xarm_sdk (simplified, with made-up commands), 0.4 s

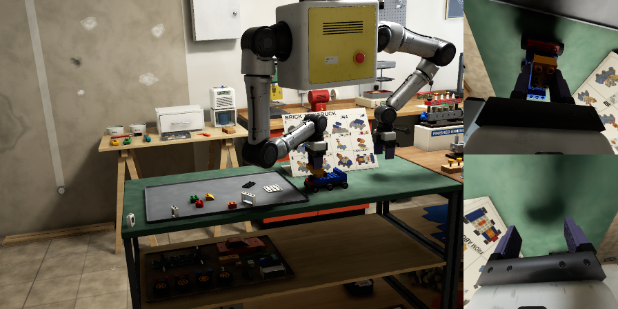R 140 -400 922, 0 0 -100, -98 19 0, 77. L 162 -61 926, 0 0 -100, 98 -19 0, 36. Camera -1247 892 1436, 89 -37 -26, -40 -92 -6
right.set_servo_cartesian([140.1, -400.2, 922.3, -180.0, 0.0, -100.7])
right.set_gripper_position(696)
left.set_servo_cartesian([161.5, -61.3, 925.8, -179.7, -0.1, 78.9])
left.set_gripper_position(324)

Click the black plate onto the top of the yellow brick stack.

right.set_servo_cartesian([140.5, -379.6, 924.3, -180.0, 0.0, -100.7])
left.set_servo_cartesian([170.7, -51.2, 958.9, -179.8, 0.0, 72.6])
